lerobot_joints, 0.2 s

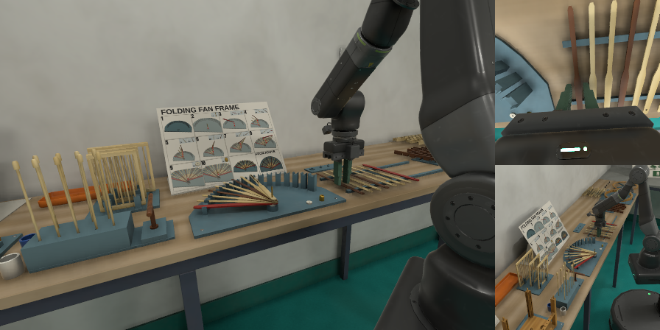R joints 27 27 104 0 50 -3, 378 -238 17, 0 0 -100, -41 -91 0, 21. Torso joints 334. Base. Camera 97 425 266, 70 -67 -27, -70 -71 -6
{"j1.pos": 27.3, "j2.pos": 26.8, "j3.pos": 103.6, "j4.pos": 0.0, "j5.pos": 49.6, "j6.pos": -2.9, "grip.pos": 19, "t1.pos": 333.9, "forward.pos": 0.0, "left.pos": 0.0, "turn_left.pos": 0.0}

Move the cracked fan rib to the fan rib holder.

{"j1.pos": 26.1, "j2.pos": 23.9, "j3.pos": 102.2, "j4.pos": 0.0, "j5.pos": 53.9, "j6.pos": -1.7, "grip.pos": 19, "t1.pos": 334.0, "forward.pos": 0.0, "left.pos": 0.0, "turn_left.pos": 0.0}
